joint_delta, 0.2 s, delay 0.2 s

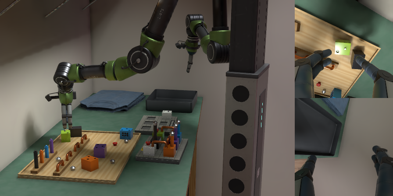R joints 51 -17 131 0 -106 -1, 320 -511 1095, 48 -57 -67, 43 -51 74, 126, tips 0 -75 146, 12 74 147, -12 74 147. L joints 5 16 67 38 -66 108, 595 202 909, 0 -1 -100, 56 -83 0, 56, tips 0 37 145, 12 -36 146, -12 -36 146. Torso joints 821. Base. Camera -454 1718 1481, 39 -88 -25, -91 -41 0

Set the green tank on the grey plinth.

Rt500500500i500500500m500500500 L509518452504522477501t500500500i500500500m500500500
